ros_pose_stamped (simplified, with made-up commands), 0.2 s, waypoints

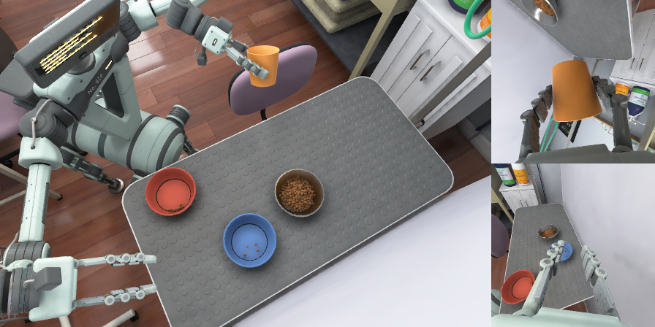R 567 -434 1205, 74 44 -51, 43 -89 -15, 36. L 585 131 1126, 91 0 -41, -24 82 -53, 75. Camera 734 -391 1779, -13 35 -93, 93 37 1
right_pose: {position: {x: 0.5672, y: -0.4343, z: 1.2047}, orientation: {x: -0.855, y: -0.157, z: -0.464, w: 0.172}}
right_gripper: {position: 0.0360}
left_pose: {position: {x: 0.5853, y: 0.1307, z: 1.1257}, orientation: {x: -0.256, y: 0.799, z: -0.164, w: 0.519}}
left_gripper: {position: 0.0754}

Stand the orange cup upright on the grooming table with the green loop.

right_pose: {position: {x: 0.5679, y: -0.4347, z: 1.2040}, orientation: {x: -0.855, y: -0.159, z: -0.463, w: 0.172}}
left_pose: {position: {x: 0.5911, y: 0.0870, z: 1.1002}, orientation: {x: -0.199, y: 0.819, z: -0.149, w: 0.517}}
left_gripper: {position: 0.0633}
